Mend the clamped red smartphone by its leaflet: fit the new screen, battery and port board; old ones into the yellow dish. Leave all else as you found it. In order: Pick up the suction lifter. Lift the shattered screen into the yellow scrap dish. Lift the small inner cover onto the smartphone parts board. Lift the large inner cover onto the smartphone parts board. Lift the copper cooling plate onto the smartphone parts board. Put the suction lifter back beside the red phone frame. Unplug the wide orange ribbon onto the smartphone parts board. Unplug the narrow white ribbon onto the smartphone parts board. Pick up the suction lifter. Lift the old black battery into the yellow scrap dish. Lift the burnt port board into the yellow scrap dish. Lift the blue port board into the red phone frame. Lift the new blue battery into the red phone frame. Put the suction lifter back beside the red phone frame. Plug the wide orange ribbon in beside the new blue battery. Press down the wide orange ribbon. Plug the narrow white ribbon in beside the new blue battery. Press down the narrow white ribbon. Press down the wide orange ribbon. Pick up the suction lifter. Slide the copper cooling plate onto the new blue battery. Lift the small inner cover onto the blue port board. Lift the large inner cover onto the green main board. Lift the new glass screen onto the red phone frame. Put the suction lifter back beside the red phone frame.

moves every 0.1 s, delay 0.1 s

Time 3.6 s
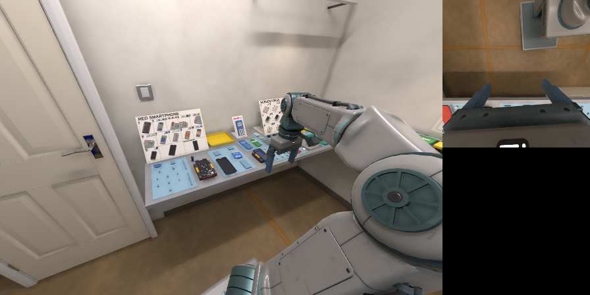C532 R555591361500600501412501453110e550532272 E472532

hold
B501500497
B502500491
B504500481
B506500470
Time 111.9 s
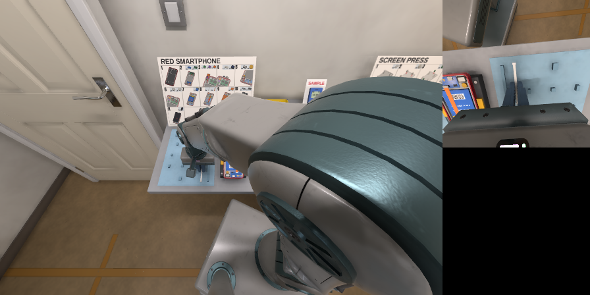C555 R480636318500600501400500501005e518523261 E526555

R527480507
R540486510
R546494511
R544499511
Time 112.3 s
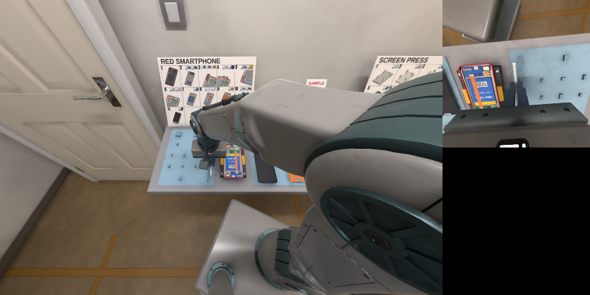C555 R492629321500600501400500501005e528520259 E526555

R539500510
R531500508
R524500506
R515500503
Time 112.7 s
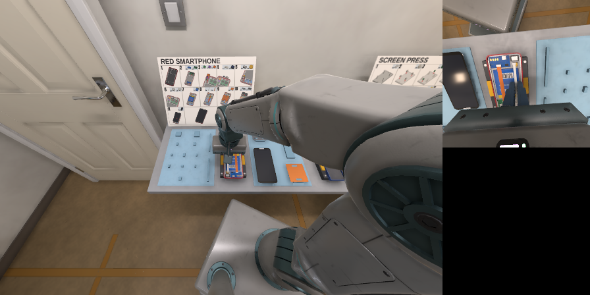C555 R507629325500600501400500501005e535519259 E526555

R508501502
R503502501
R501501500
hold
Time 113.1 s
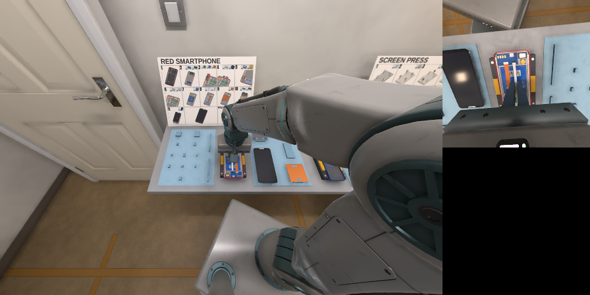C555 R510630326500600501400500501005e536519259 E526555

hold
R500505500
R500509500
R500509500
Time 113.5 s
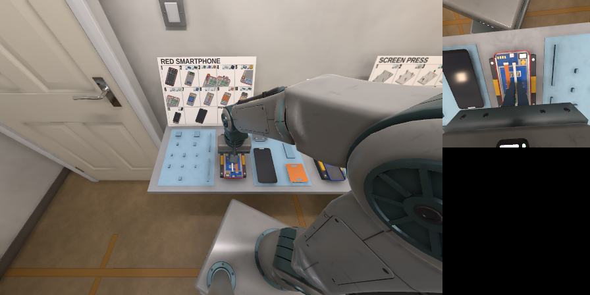C555 R510631326500600501400500501005e536519259 E526555

R500505500
R500502500
R500501500500500500505
hold
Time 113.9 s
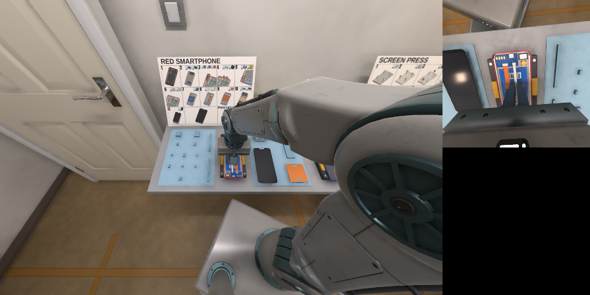C555 R510633326500600501400500501005e534520260 E526555

R500500500
R500498500
R501497500
R504497500
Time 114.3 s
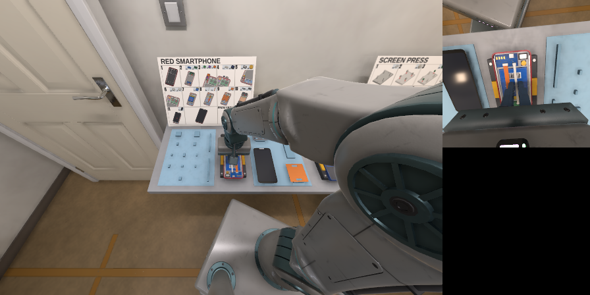C555 R510632326500600501400500501009e534520260 E526555

R508499501
R507502501
R503503500
R500504500
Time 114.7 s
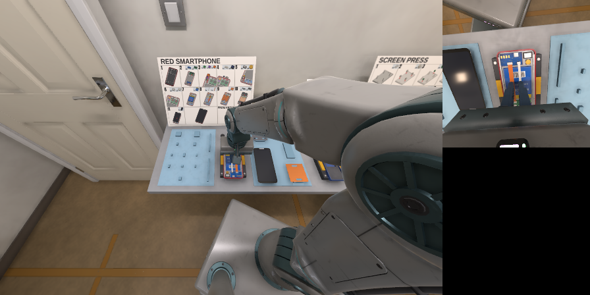C555 R512633326500600501400500501009e535519260 E526555

R500504500
hold
R500503500
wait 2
R500497500
R499492503500500500527
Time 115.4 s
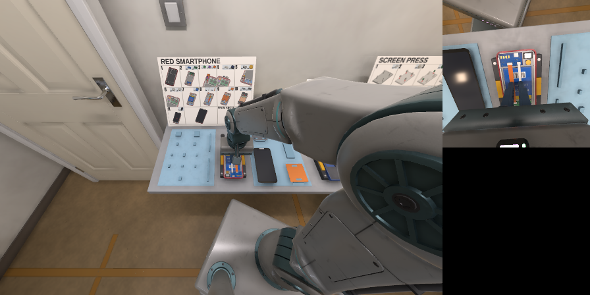C555 R512633326500600501400500501009e534520260 E526555

R495488515
R490488530e476505513
R485493543
R482498549
